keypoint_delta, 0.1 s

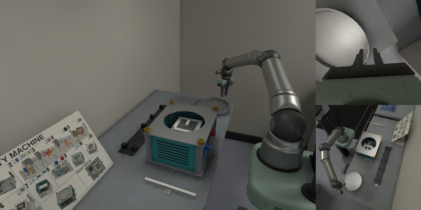R 448 594 1323, 0 100 0, 85 0 52, 28. Base. Camera 671, -2 44 90, 100 5 0

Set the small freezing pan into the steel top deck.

R500517502500500499500500499 B500500500
